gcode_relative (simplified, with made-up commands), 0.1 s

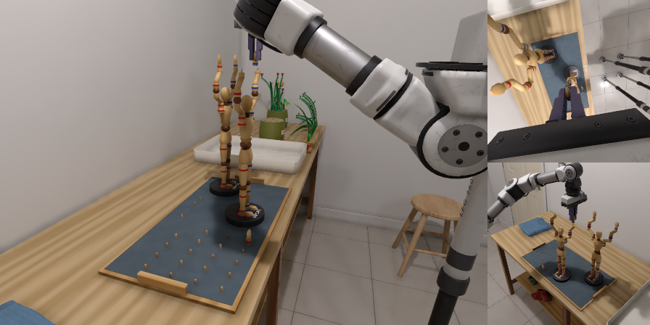R 660 -340 483, -1 -2 -100, -100 -2 1, 9. Base. Camera 395 523 486, 30 -89 -34, -94 -33 1

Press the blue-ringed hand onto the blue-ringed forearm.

G91 G1 X0.0 Y0.0 Z0.0 A0.0 B0.0 C0.0 S0.0
